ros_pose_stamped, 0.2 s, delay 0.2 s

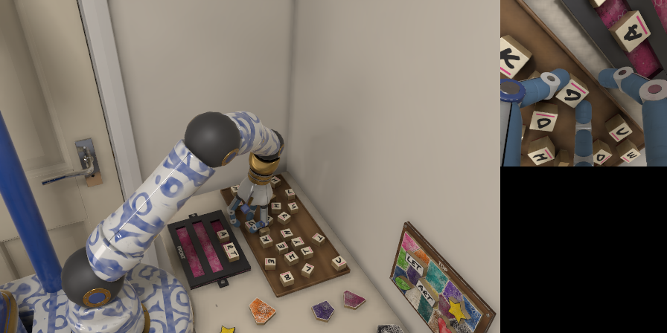R 415 259 35, -22 0 -97, -45 89 11, 34, tips 0 -25 147, 21 13 147, -22 13 147. Camera 203 -620 934, 19 76 -62, 97 -25 -1
pose: {position: {x: 0.4152, y: 0.2593, z: 0.0348}, orientation: {x: 0.234, y: -0.966, z: -0.028, w: 0.109}}
gripper: {position: 0.0339}
thumb: {thumb_x: 0.0000, thumb_y: -0.0245, thumb_z: 0.1470}
index: {index_x: 0.0215, index_y: 0.0128, index_z: 0.1471}
middle: {middle_x: -0.0219, middle_y: 0.0126, middle_z: 0.1472}

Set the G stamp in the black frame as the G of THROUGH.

pose: {position: {x: 0.4152, y: 0.2590, z: 0.0335}, orientation: {x: 0.234, y: -0.966, z: -0.028, w: 0.108}}
gripper: {position: 0.0109}
thumb: {thumb_x: 0.0000, thumb_y: -0.0188, thumb_z: 0.1450}
index: {index_x: 0.0148, index_y: 0.0084, index_z: 0.1441}
middle: {middle_x: -0.0143, middle_y: 0.0083, middle_z: 0.1442}
